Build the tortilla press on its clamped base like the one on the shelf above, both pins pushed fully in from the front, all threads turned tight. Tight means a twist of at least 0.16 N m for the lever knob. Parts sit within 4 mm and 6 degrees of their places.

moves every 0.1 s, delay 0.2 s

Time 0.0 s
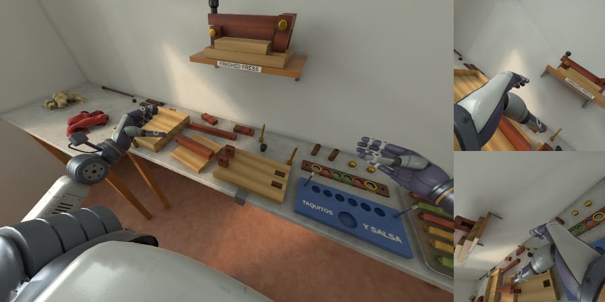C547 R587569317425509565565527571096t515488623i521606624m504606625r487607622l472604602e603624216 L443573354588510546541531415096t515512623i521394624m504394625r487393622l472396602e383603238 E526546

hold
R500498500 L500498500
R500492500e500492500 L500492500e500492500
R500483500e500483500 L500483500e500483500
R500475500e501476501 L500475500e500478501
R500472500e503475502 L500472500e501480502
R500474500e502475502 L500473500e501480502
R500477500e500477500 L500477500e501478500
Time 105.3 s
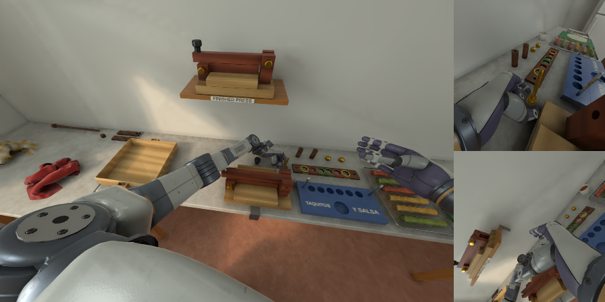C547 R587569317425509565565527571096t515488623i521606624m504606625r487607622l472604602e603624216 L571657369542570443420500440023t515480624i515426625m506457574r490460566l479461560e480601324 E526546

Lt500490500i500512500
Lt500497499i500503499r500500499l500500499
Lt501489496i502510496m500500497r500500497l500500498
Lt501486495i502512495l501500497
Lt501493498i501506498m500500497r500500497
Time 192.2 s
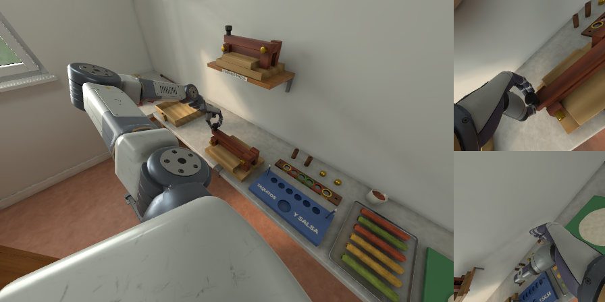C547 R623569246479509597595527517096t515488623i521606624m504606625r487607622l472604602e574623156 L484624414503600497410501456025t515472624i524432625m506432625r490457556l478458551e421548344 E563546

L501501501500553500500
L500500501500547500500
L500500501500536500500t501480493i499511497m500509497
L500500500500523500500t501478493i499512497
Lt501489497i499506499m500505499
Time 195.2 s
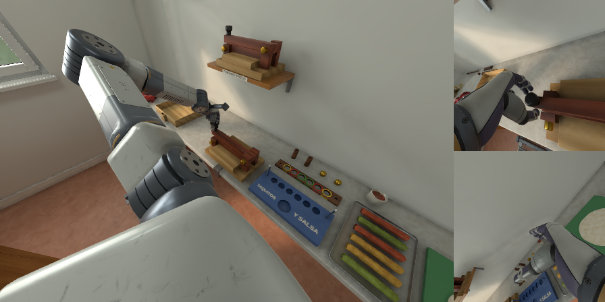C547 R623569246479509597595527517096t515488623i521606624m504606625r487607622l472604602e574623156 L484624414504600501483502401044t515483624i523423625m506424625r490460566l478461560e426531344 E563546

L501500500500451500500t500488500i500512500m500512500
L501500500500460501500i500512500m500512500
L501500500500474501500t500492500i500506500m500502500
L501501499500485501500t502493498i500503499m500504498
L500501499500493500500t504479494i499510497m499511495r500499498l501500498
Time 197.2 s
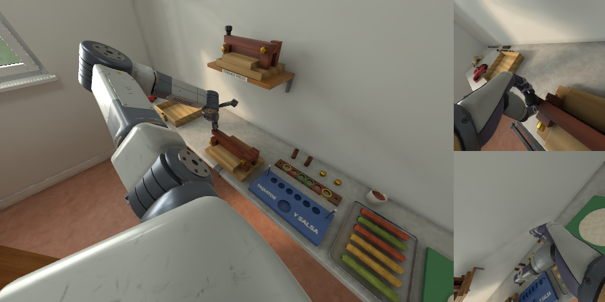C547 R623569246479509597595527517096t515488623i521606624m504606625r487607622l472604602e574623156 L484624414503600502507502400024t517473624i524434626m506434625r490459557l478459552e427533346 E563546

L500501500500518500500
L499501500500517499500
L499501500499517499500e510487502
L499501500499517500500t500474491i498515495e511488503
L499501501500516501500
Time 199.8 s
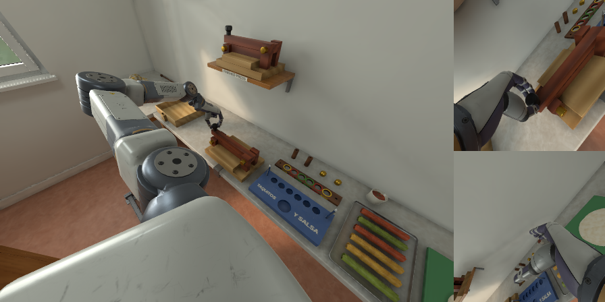C547 R623569246479509597595527517096t515488623i521606624m504606625r487607622l472604602e574623156 L484624414503600498407502462024t519474624i524435625m506436625r490457556l478458551e420548343 E563546

L500500501500517500500
Lt489473490i498515495m501510496
hold
Lt487473490i498516495
L500501499
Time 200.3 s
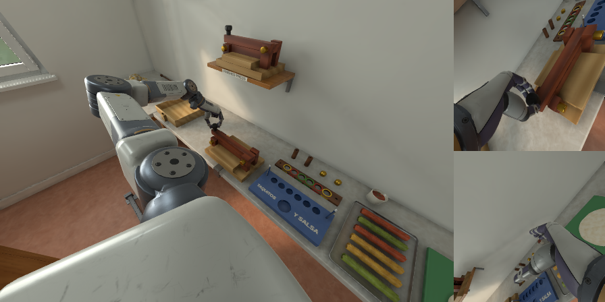C547 R623569246479509597595527517096t515488623i521606624m504606625r487607622l472604602e574623155 L484624414503600497402502479023t521474624i524434626m506437624r490457556l478458551e422551345 E563546

hold
L500501499500505500500t487473490m500509497
L500501499500510500500
L500501500500512500500
L500501500
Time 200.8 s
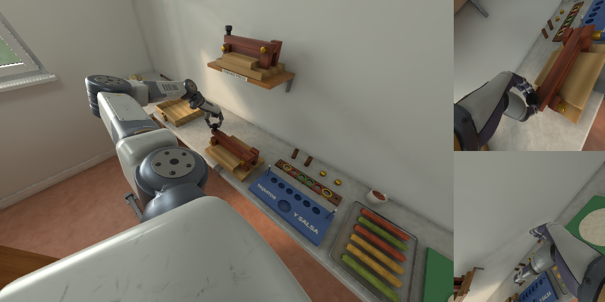C547 R623569246479509597595527517096t515488623i521606624m504606625r487607622l472604602e574623156 L484624414503600497401503483023t519474624i524434626m506437625r490457556l478458551e423551346 E563546

hold
Lt496477492m501506498
Lt513485497i498513497m499507498
Lt513497501
Lt509503503i500499501m499501500
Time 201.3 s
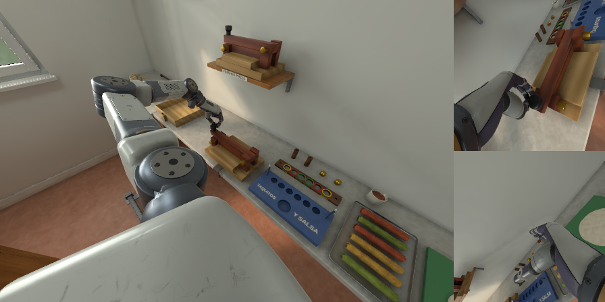C547 R623569246479509597595527517096t515488623i521606624m504606625r487607622l472604602e574623156 L484624414503600497401503490000t506454618i523446622m506443623r490457556l478458551e424552347 E563546

Lt504515506i501490503m501494502r500503510l501502508
hold
Lt501513504
Lt501507501
Lt501505500l500500501
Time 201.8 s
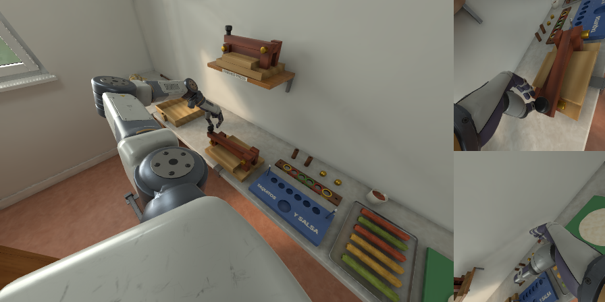C547 R623569246479509597595527517096t515488623i521606624m504606625r487607622l472604602e574623156 L484624414503600497401503490014t515467624i523439625m507438625r490460565l479460558e424552347 E563546

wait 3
Lt500500501
Lt500499501
hold
L500499500t500505500i500493500m500493500
L500494500t500519499i500483500m500483500
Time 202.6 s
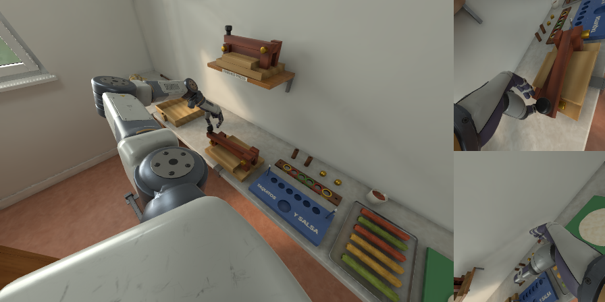C547 R623569246479509597595527517096t515488623i521606624m504606625r487607622l472604602e574623156 L484624414503600497401503490018t515471625i523438625m507438625r490460566l479460559e424552347 E563546

L500487500t501521498
L499475499500498501500
L499465498500495501500t500502500i500497500
L497454497500489501500t499496501
L496450496500484500500
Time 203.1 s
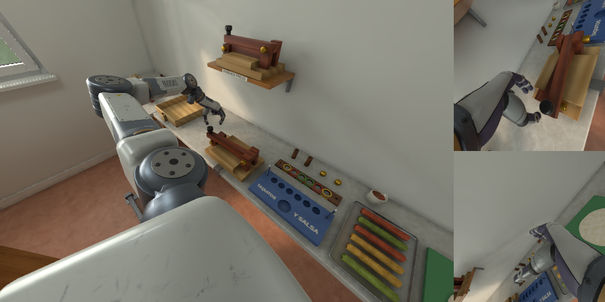C547 R623569246479509597595527517096t515488623i521606624m504606625r487607622l472604602e574623156 L483615414502600497401502487054t516491624i523421625m507421625r490460566l479460559e422550345 E563546

L495457495500481500500t500497500
L495471494500480501500e486479481
L495484495500480501500
L496493496501480501500
L496501495501480500500
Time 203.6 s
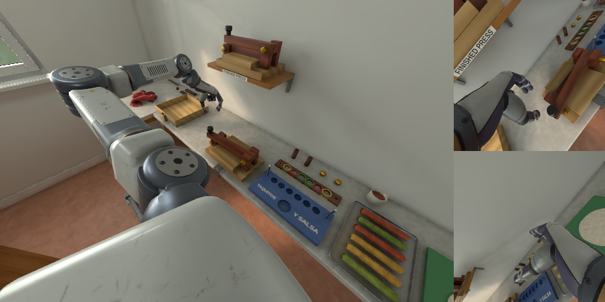C547 R623569246479509597595527517096t515488623i521606624m504606625r487607622l472604602e574623156 L481597412501600498409501457050t515486624i523421625m507421625r490460566l479460559e415541336 E563546

L495507495500480500500
L495520495500480500500
L496533495500480501500
L497541495501483501500
L497540496501486501500
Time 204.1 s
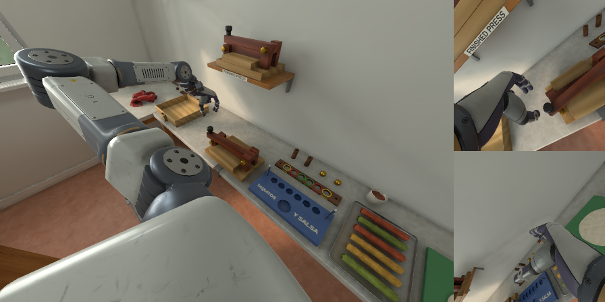C547 R623569246479509597595527517096t515488623i521606624m504606625r487607622l472604602e574623156 L479604410501600500429500429050t515486624i523421625m507421625r490460566l479460559e414532331 E563546

L497532498500490500500
L498523499500494500500
L499518499
L500517499
L500516500
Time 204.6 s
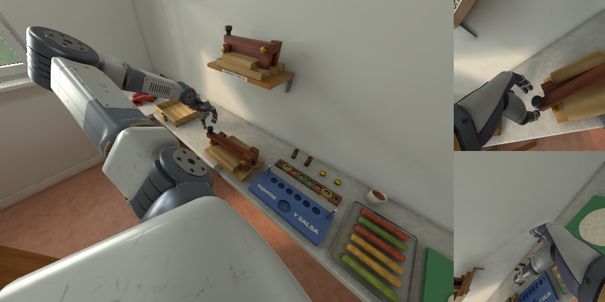C547 R623569246479509597595527517096t515488623i521606624m504606625r487607622l472604602e574623156 L478619408500600500441500419050t515486624i523421625m507421625r490460566l479460559e419527335 E563546

L500513500
L500508500
hold
hold
Lt500494500i500506500m500506500
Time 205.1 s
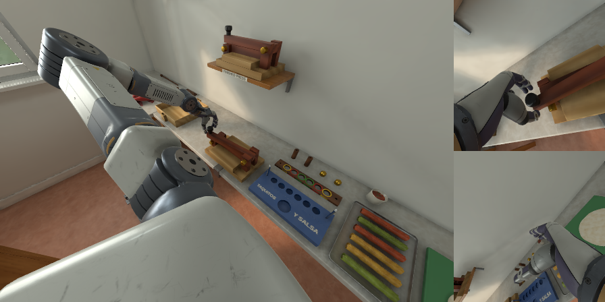C547 R623569246479509597595527517096t515488623i521606624m504606625r487607622l472604602e574623156 L478624408500600500441500419050t515486624i523421625m507421625r490460566l479460559e420528337 E563546

Lt500488500i500512500m500512500
Lt500489500i500512500m500512500
Lt500492500i500505500m500505500
Lt500501500m500503500
L500500500t501489497i499507498m499506498r500500499l500500499
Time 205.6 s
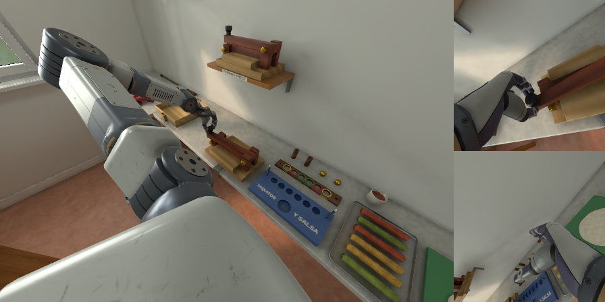C547 R623569246479509597595527517096t515488623i521606624m504606625r487607622l472604602e574623156 L478624408500600500441500419029t515476624i524432626m507432625r490460566l479460559e420528337 E563546

Lt502477492i499513496m499512495r500500497l500500497
Lt503470489i498515495m499514494
Lt503474491i498514496m500512495r500500497l501499497
Li498515496m500513495r500500497
Lt502477492i498514496r500500497l501499498
Lt502479494i498513497m499511496r500500497l500500498
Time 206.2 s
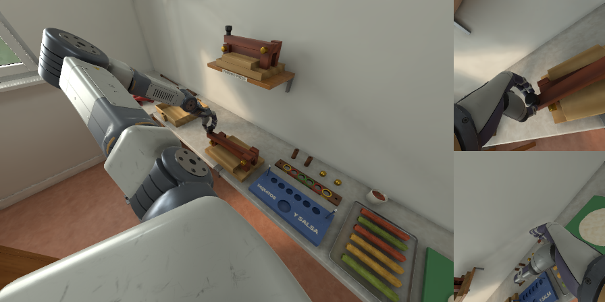C547 R623569246479509597595527517096t515488623i521606624m504606625r487607622l472604602e574623156 L478624408500600500441500419024t515473624i524433625m506434625r490460562l479460556e420528337 E563546

Lt502482495i498511497m499510496r500500497l500500498
Lt502484496m500509497l500500498
L501500501t501487497i499508498m500507498r500499498l500499498
L502500503500501500500t501488497m500506498
L504500505500503500500i499507498l500499499
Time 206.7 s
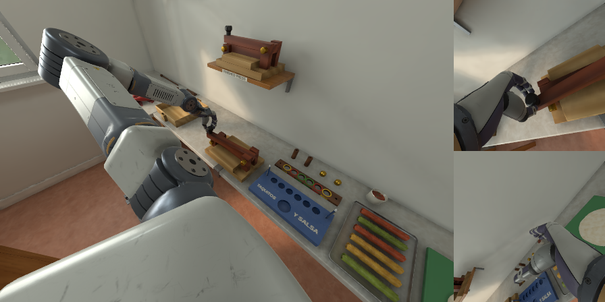C547 R623569246479509597595527517096t515488623i521606624m504606625r487607622l472604602e574623156 L478624408500600500441500419025t515474624i524434625m506434625r491460558l479459552e420528337 E563546

L506500506500504500500r499499499
L508500507500505500500
L508500508500505500500t502486497i499508498r499498499
L508500508500505500500t502485496m500507497
L508500508500505500500
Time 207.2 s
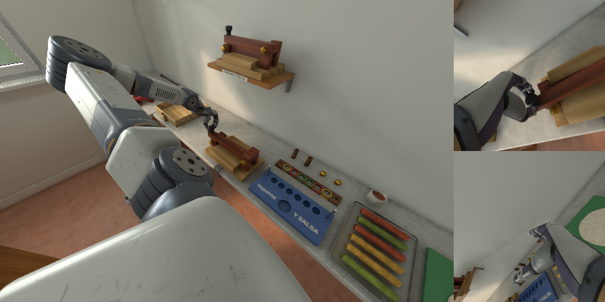C547 R623569246479509597595527517096t515488623i521606624m504606625r487607622l472604602e574623156 L480624410500600500437500422025t515474624i524434625m506434625r490459557l478458551e420532339 E563546

L507500507500505500500
L506500506500504500500
L504500503
L502500502
hold
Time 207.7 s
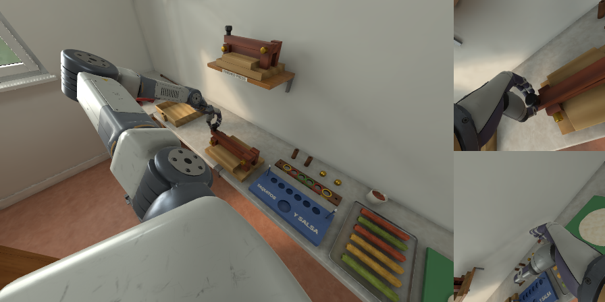C547 R623569246479509597595527517096t515488623i521606624m504606625r487607622l472604602e574623156 L484624414500600500430500428025t515474624i524434625m506435625r490458556l478458551e421538341 E563546

L500500500t501484496i498509498
Lt502475492i498513496m500511496
Lt504466487i497518494m500516493
Lt504466486
Lt504465486i497520493m499517493
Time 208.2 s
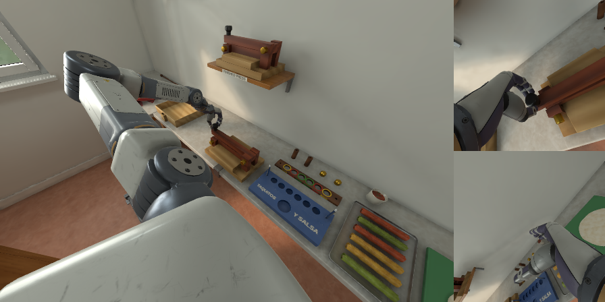C547 R623569246479509597595527517096t515488623i521606624m504606625r487607622l472604602e574623156 L484624414500600500430500428024t515473624i523434625m507435625r490458556l478458551e421538342 E563546

hold
Lt504466486
Lt504468488i498518494m500516494
L500500500500502500500t504471489i498517494m500514494
L499500500500512500500t503472490i498516495
L499500500500521500500t503474491i498515495m499513495
L500500500500518499500m499512495
Lt499475492m500510496
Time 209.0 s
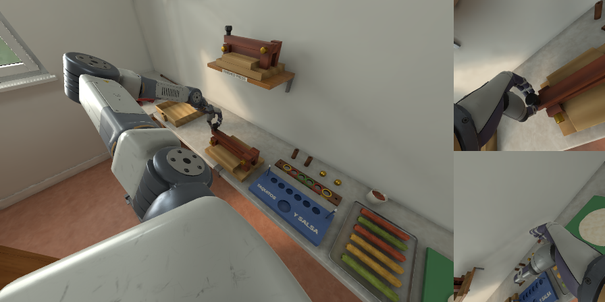C547 R623569246479509597595527517096t515488623i521606624m504606625r487607622l472604602e574623156 L484624414500600500424500435024t517474624i523434625m506436625r490458556l478458551e419542341 E563546

Lt497475492i498515496
hold
Lt496474491
hold
L500501500500504500500t495475492i499515495m500509496
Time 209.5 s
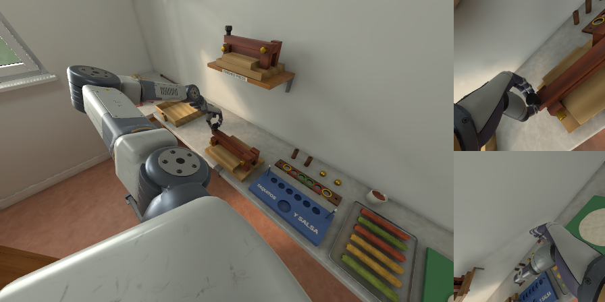C547 R623569246479509597595527517096t515488623i521606624m504606625r487607622l472604602e574623156 L484624414501600500417501444024t519474624i523434626m506437625r490458556l478458551e419544341 E563546

L500500500500509500500
L500500500500511500500t494476492
hold
Lt491475491
hold
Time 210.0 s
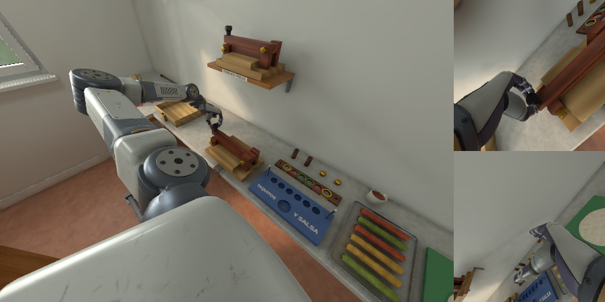C547 R623569246479509597595527517096t515488623i521606624m504606625r487607622l472604602e574623156 L484624414501600500412501452023t521474624i524433626m506437625r490458556l478458551e419547342 E563546

Lt490473490i498517495m500509496
Lt493480493i499513496m500507497
Lt497493498i500504499m500502499
Lt500501500i500499500m500499500
Lt500503500i500497500m500497500
Lt500505500i500495500m500495500
Lt497511500i500490499m501486500r500500503l501502502
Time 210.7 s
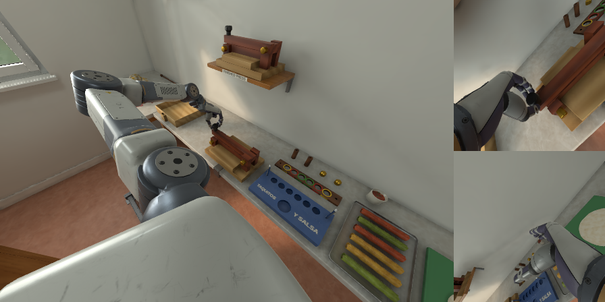C547 R623569246479509597595527517096t515488623i521606624m504606625r487607622l472604602e574623156 L484624414501600500412501453027t521475624i524431626m505436625r490458556l478458551e419547342 E563546

Lt496508500i500493499r500501504l500501502
Lt496504500i500496500m501493500r500502507l500502505
Lt497500500m500499500r500500504l500501504
Lr500499503
Li500501500r500500502l500500502
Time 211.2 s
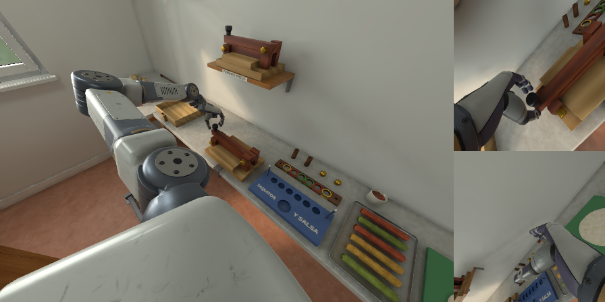C547 R623569246479509597595527517096t515488623i521606624m504606625r487607622l472604602e574623156 L484624414501600500412501453047t517484624i524422625m507422625r490459562l478460555e419547342 E563546

Lt499500500
Ll501500502
Lr500501501
hold
Lr500501501
L500500499t500497500i500502500m500501500r500500501
L500500497t501485498i499507499m500506499r500500499l500500499
L499500496t500490500i500510500m500510500r500500501l500500501
Lt499500500i500501500m500502500r500500501
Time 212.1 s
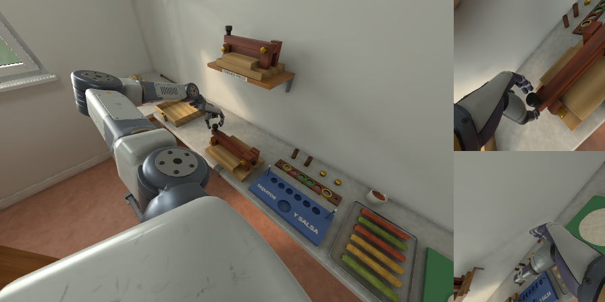C547 R623569246479509597595527517096t515488623i521606624m504606625r487607622l472604602e574623156 L484624414501600500412501453045t515483624i524423625m506423625r490460566l479460559e419547342 E563546

Lt500493498i500504499m500503499r500500499l500500499
L500501500t502478493i499512497m500510497r500500497l500500497
Lt503472491i499515496m499513496r500500497l501500497
L500500501t502480494i499511497m500510497r500500497l501499497
L500500502t502478493i498512497m500510497r500500497
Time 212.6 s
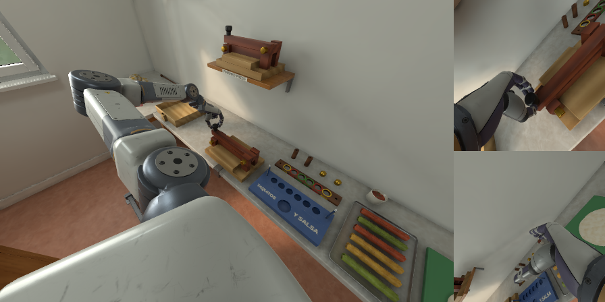C547 R623569246479509597595527517096t515488623i521606624m504606625r487607622l472604602e574623156 L484624413501600500412501453024t515471623i524432625m506431624r490460564l478460557e418547341 E563546

L500501503r500500497l500500498
Lt501489497i499506499m500505499r500500499
L500501501t500500499i501500500m499500500r500500502l500500501
Lt500502500i500498500m500498500r500500502
Lt500504500i500496500m500496500
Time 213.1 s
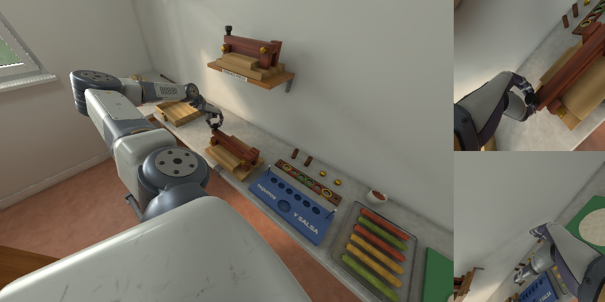C547 R623569246479509597595527517096t515488623i521606624m504606625r487607622l472604602e574623156 L484624414501600500412501453025t515471623i524432625m506431625r490460561l479460554e419547342 E563546

Lt500508501i500492500m500492500r500500501l500500501
Lt500510501i500493500r500500502l500500502
Lm500497500r500500502
Lr500500502l500500502
Lm500500501r500500502
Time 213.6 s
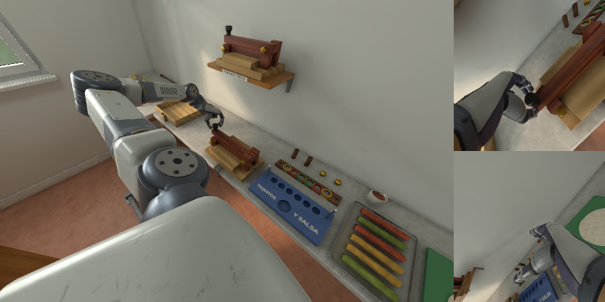C547 R623569246479509597595527517096t515488623i521606624m504606625r487607622l472604602e574623156 L484624414501600500412501453043t515481624i524423625m506423625r490460564l478460557e419547342 E563546

hold
Ll500501501
Ll501501501
hold
L500499500
L500494500
L499487500
L497477500502500501500
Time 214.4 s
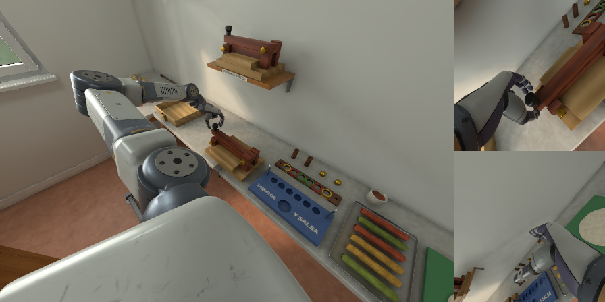C547 R623569246479509597595527517096t515488623i521606624m504606625r487607622l472604602e574623156 L484624414501600500412501453046t515484624i524423625m506423625r490460566l479461560e419547342 E563546

L492470499504500501500
L479468498509500500500
L466470498514500500500
L456471498518500500500
L453473498519500500500
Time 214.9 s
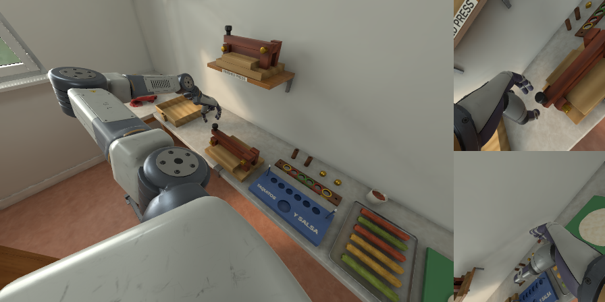C547 R623569246479509597595527517096t515488623i521606624m504606625r487607622l472604602e574623156 L476610414500599511412505454046t515484624i524423625m506423625r490460566l479461560e412543333 E563546

L455475498518500500500
L460479498516500501500
L471484499512500501500
L482490499508500500500
L491495500
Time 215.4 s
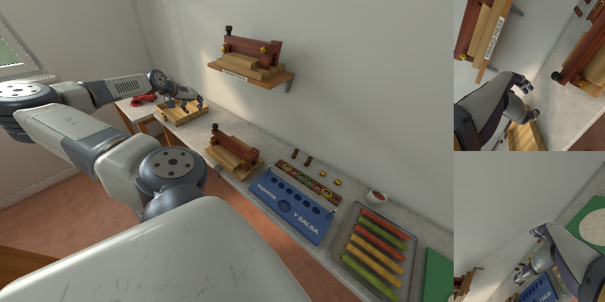C547 R623569246479509597595527517096t515488623i521606624m504606625r487607622l472604602e574623156 L456598414499592539411518457046t515484624i524423625m506423625r490460566l479461560e401545314 E563546

L497499500501500500500
hold
hold
hold
hold
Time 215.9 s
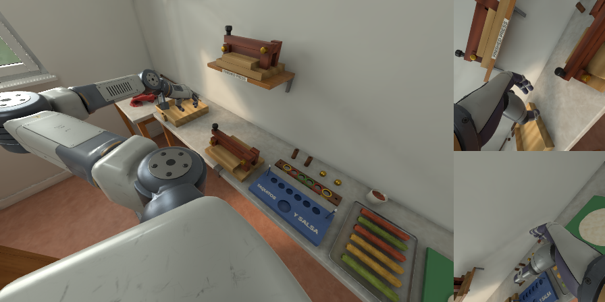C547 R623569246479509597595527517096t515488623i521606624m504606625r487607622l472604602e574623156 L454597414499591542411519458046t515484624i524423625m506423625r490460566l479461560e399547312 E563546

hold
hold
hold
hold
hold
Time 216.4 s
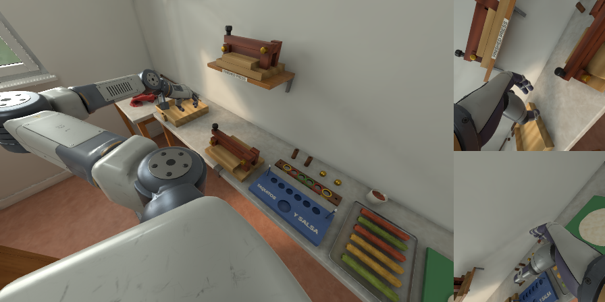C547 R623569246479509597595527517096t515488623i521606624m504606625r487607622l472604602e574623156 L454597414499591542411519458046t515484624i524423625m506423625r490460566l479461560e399546312 E563546

done
